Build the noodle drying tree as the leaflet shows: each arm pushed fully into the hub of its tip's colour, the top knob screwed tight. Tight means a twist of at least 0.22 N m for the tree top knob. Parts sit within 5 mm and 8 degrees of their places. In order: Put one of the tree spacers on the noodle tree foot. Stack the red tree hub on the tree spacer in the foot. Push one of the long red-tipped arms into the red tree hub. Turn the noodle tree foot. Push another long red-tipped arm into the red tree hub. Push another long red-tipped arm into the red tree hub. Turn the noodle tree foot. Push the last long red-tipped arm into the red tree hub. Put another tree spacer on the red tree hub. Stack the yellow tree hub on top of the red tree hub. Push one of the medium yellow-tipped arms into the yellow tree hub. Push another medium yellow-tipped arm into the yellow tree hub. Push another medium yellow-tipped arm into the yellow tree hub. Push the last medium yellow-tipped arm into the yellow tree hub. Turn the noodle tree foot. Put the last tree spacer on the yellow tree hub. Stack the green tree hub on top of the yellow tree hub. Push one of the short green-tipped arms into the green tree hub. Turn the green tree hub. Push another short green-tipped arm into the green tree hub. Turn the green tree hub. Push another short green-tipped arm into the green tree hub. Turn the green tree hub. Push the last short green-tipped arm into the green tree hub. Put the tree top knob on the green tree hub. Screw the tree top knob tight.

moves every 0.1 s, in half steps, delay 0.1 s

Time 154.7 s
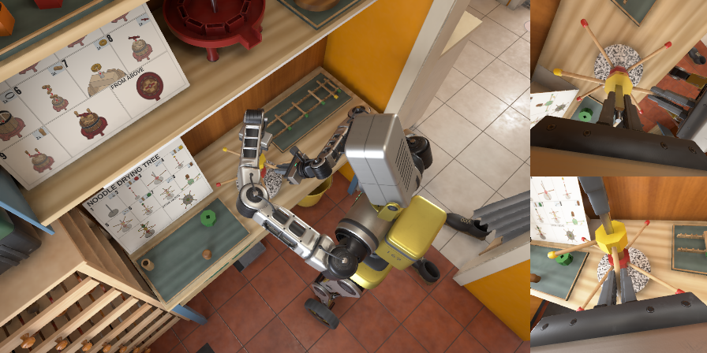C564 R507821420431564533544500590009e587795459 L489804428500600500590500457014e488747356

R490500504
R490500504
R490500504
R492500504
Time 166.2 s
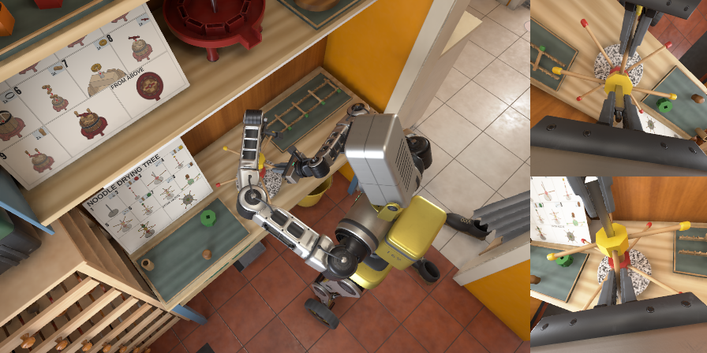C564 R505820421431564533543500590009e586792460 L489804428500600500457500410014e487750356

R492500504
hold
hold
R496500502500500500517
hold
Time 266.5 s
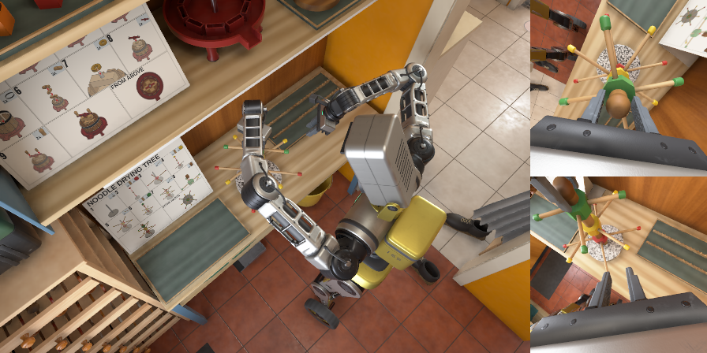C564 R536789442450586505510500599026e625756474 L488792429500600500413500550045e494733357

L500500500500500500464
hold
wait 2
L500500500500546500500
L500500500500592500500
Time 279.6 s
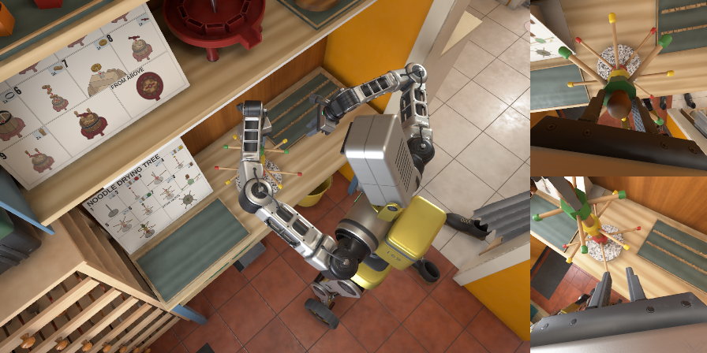C564 R536789442450586505510500599026e625756474 L488793429499600500590501543046e491740357

L500500500500384500500
L500498500500384500500
L500500498500382500500
L500500500500382500500e506484500
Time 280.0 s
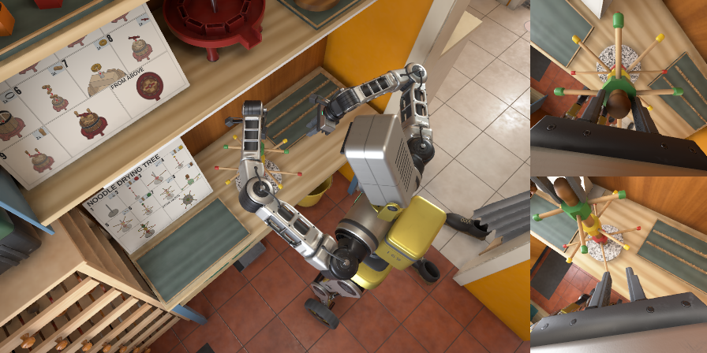C564 R536789442450586505510500599026e625756474 L488793429500600499524501597046e491739357

L500500500500392500500
L500498500500432500500
L500500500500476500460
L500502500500496500460
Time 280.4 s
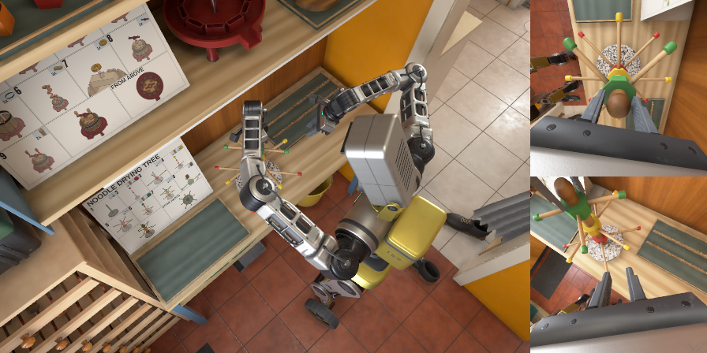C564 R536789442450586505510500599026e626756474 L488793429500600500452500587046e492736357

L500500500500502500460
hold
hold
hold
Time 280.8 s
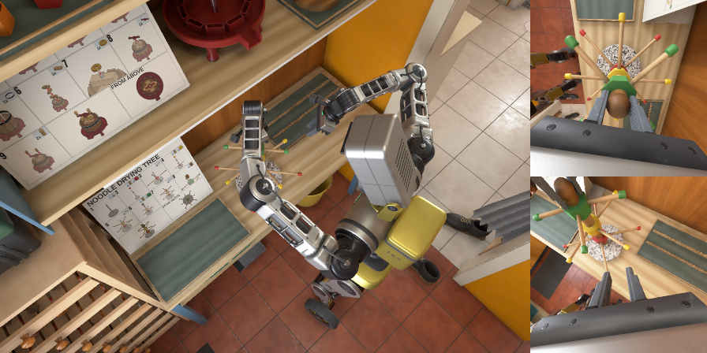C564 R536789442450586505510500599026e626756474 L488793429500600500452500588035e492736357

L500500500500540500500
L500502500500582500500
L500500500500596500500
L500500500500596500500
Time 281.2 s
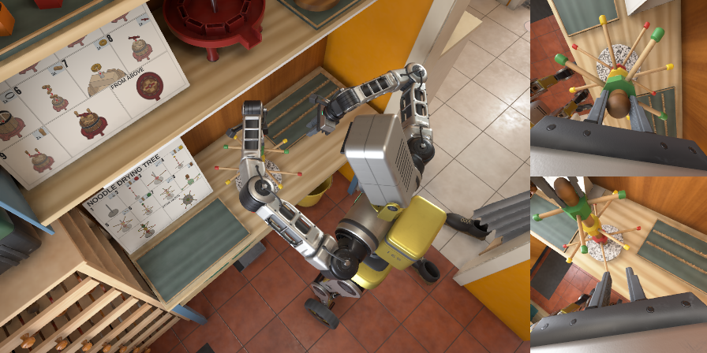C564 R536789442450586505510500599026e626756474 L488793429500600500489500599035e492737357

L500500500500596500500
L500500500500598500500
L500500500500598500500
L500502498500596500500
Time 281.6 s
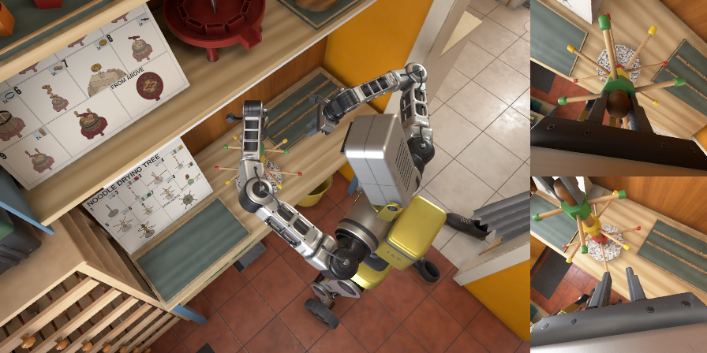C564 R536789442450586505510500599026e626756474 L488793429500600500566500575035e491740357

L500502498500596500500
L500502498500598500500
L500500498500598500500
L500500498500598500500
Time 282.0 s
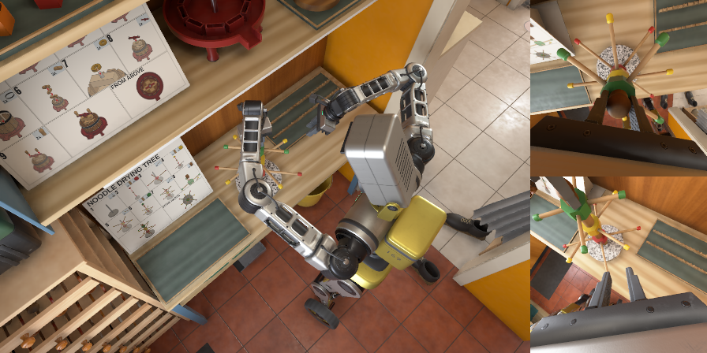C564 R536789442450586505510500599026e626756474 L488793429500600500598500521035e490741357

L500500498500598500500
L498500498500596500500
L498502498500596500500e500498502
L498502498500596500500
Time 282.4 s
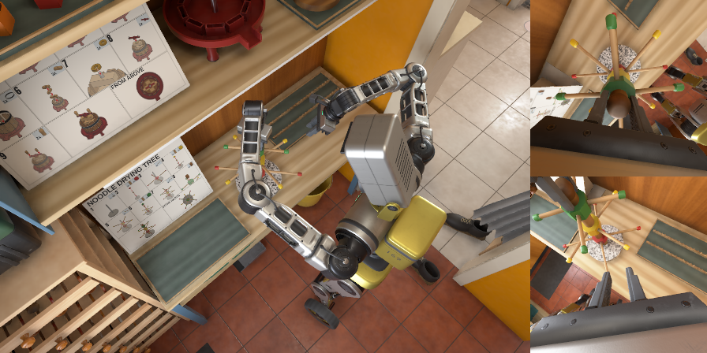C564 R537789442450586505510500599026e626756474 L488793429500600500587500450035e490743357

L498502498498586500500
L498500498498574500500
L498500498500570500500
L498500498500570500500
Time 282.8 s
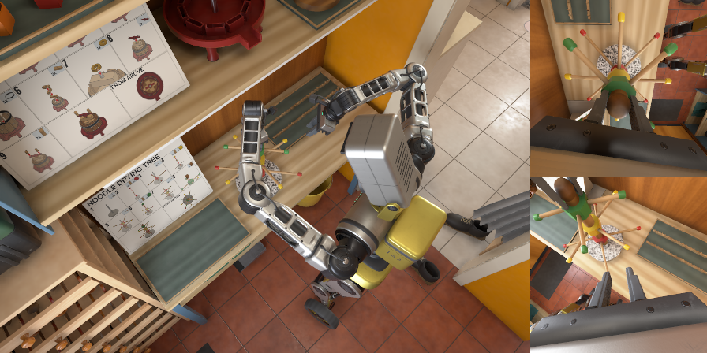C564 R537789442450586505510500599026e626756474 L488793429500600500535500406035e490743357

L498500498500568500500
L498500498500568500500
L498500500500570500500
L498500500500570500500
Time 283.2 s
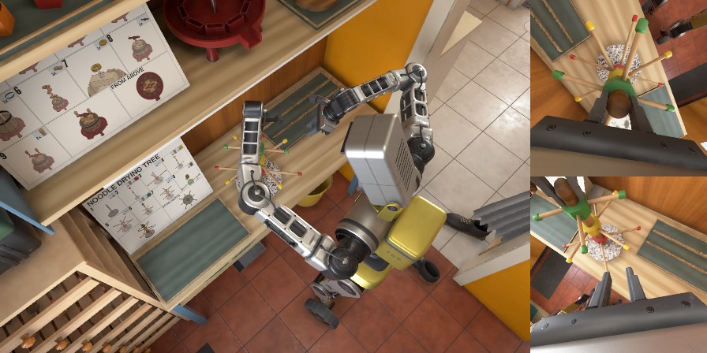C564 R537789442450586505510500599026e625756474 L488793429500600500484500401035e489745357

L498500500500570500500
L498500500500570500500
L498502500500570500500
L500502498498568500500
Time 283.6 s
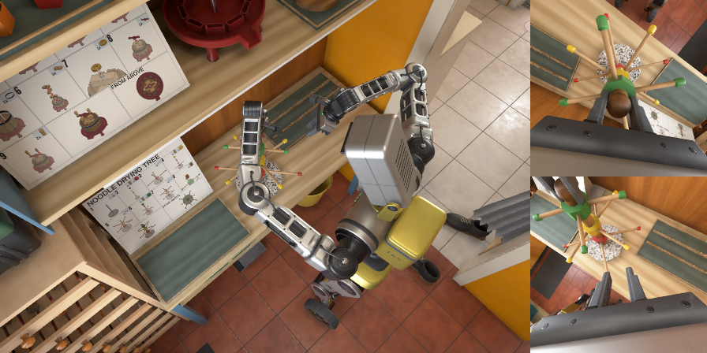C564 R536789442450586505510500599026e626756474 L488793429500600500443500418035e489745357

L500502498498544500500
L500500498500518500500
hold
hold
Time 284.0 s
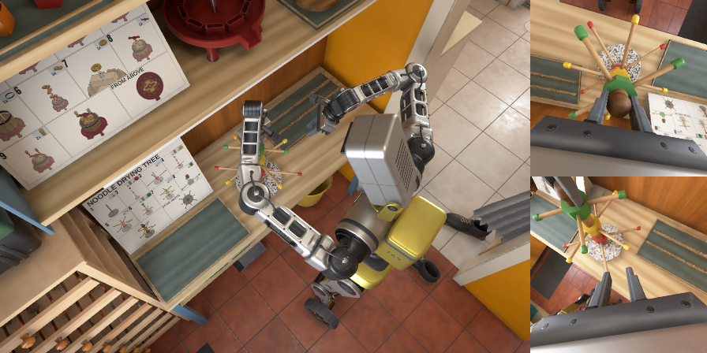C564 R536789442450586505510500599026e626756474 L488793429500600500424500435035e489746357

L500500498500502500525
hold
hold
hold
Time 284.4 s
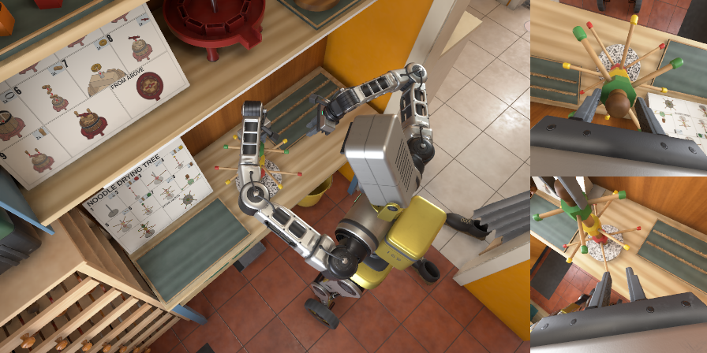C564 R536789442450586505510500599026e625756474 L488793429500600500424500435060e489746357

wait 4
L500496500
L500480500
L500464500
L504448496
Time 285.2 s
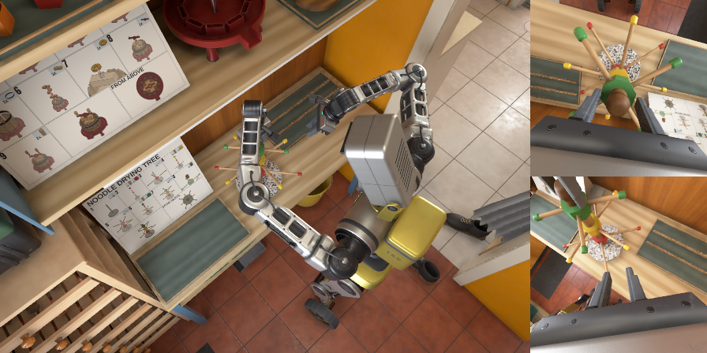C564 R536789442450586505510500599026e626756474 L488791429500600500424500435060e489745357

L507440488
L515444469
L526456449
L535472428
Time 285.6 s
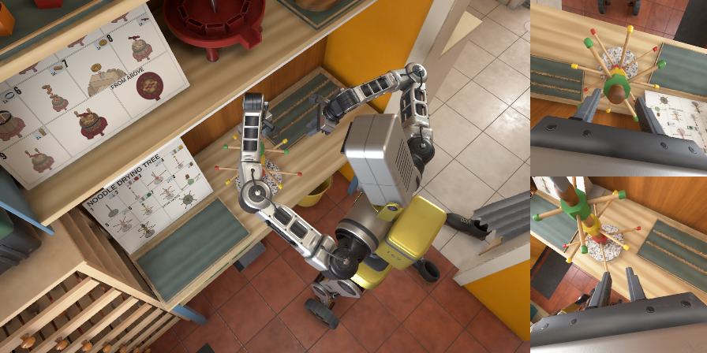C564 R536789442450586505510500599026e626756474 L491778424499600500424500435060e488738352

L542486416
L542492416e471488429
L539494424
L528496447
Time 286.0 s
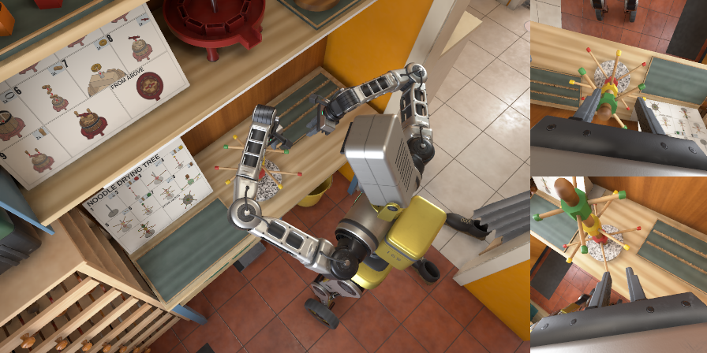C564 R536789442450586505510500599026e626756474 L498775409499600500424500435060e483736340

L516498467
L509500484
L506500492
hold
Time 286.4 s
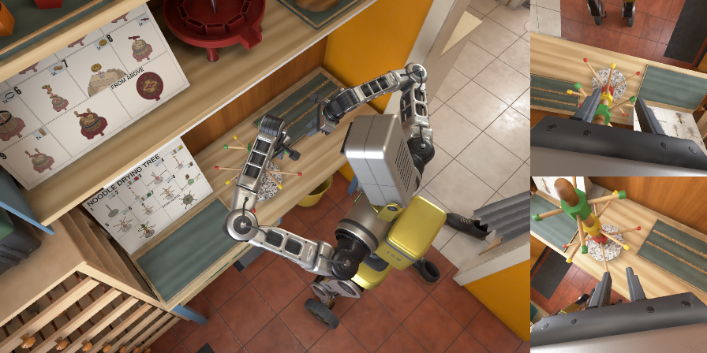C564 R536789442450586505510500599026e626756474 L503774400499600500424500435060e481736334

hold
hold
hold
hold
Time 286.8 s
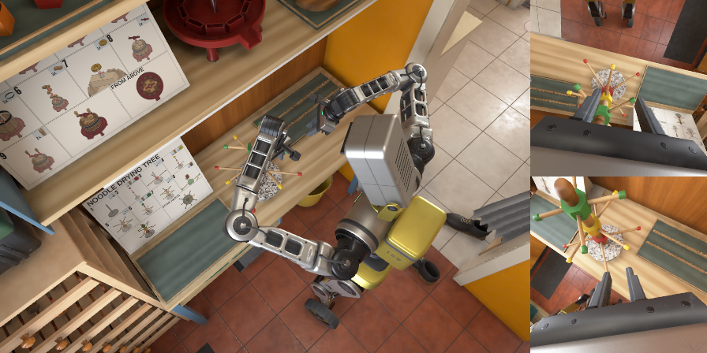C564 R536789442450586505510500599026e625756474 L503774400500600500424500435060e481736333

L500500500
hold
hold
hold
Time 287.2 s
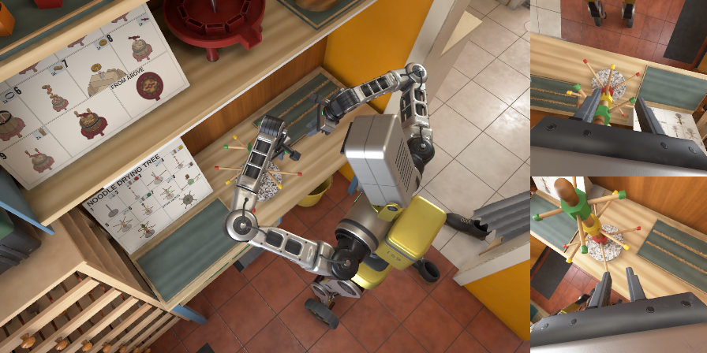C564 R536789442450586505510500599026e625756474 L503774400500600500424500435060e481736334

done
